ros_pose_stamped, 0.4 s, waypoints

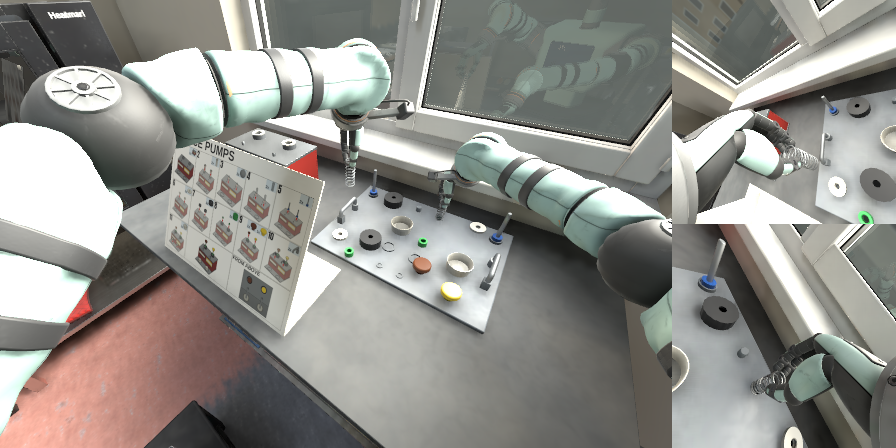R 765 -208 71, 0 1 -100, 99 -10 0, 18, tips 13 22 104, 20 52 106, 6 53 106. L 689 35 222, 0 -1 -100, -96 -28 0, 15, tips 13 -25 105, 20 -52 106, 6 -52 105. Base. Head 6 30. Camera 193 9 487, 74 9 -67, 10 -99 -2
right_pose: {position: {x: 0.7651, y: -0.2080, z: 0.0710}, orientation: {x: -0.743, y: -0.669, z: -0.003, w: 0.004}}
right_gripper: {position: 0.0176}
right_thumb: {thumb_x: 0.0128, thumb_y: 0.0224, thumb_z: 0.1045}
right_index: {index_x: 0.0199, index_y: 0.0522, index_z: 0.1056}
right_middle: {middle_x: 0.0058, middle_y: 0.0531, middle_z: 0.1059}
left_pose: {position: {x: 0.6889, y: 0.0346, z: 0.2225}, orientation: {x: 0.801, y: -0.599, z: 0.003, w: 0.003}}
left_gripper: {position: 0.0145}
left_thumb: {thumb_x: 0.0132, thumb_y: -0.0250, thumb_z: 0.1047}
left_index: {index_x: 0.0199, index_y: -0.0519, index_z: 0.1056}
left_middle: {middle_x: 0.0057, middle_y: -0.0523, middle_z: 0.1052}
base: {forward: 0.0000, left: 0.0000, turn_left: 0.000}
head: {pan: 0.104, tilt: 0.525}

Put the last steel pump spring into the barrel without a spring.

right_pose: {position: {x: 0.7647, y: -0.2080, z: 0.0730}, orientation: {x: -0.743, y: -0.669, z: -0.003, w: 0.004}}
right_gripper: {position: 0.0008}
right_thumb: {thumb_x: 0.0136, thumb_y: 0.0334, thumb_z: 0.1016}
right_index: {index_x: 0.0191, index_y: 0.0477, index_z: 0.1038}
right_middle: {middle_x: 0.0048, middle_y: 0.0471, middle_z: 0.1032}
left_pose: {position: {x: 0.6865, y: 0.0342, z: 0.2229}, orientation: {x: 0.801, y: -0.599, z: 0.003, w: 0.002}}
left_gripper: {position: 0.0002}
left_thumb: {thumb_x: 0.0147, thumb_y: -0.0399, thumb_z: 0.0998}
left_index: {index_x: 0.0180, index_y: -0.0427, index_z: 0.1026}
left_middle: {middle_x: 0.0055, middle_y: -0.0468, middle_z: 0.1030}
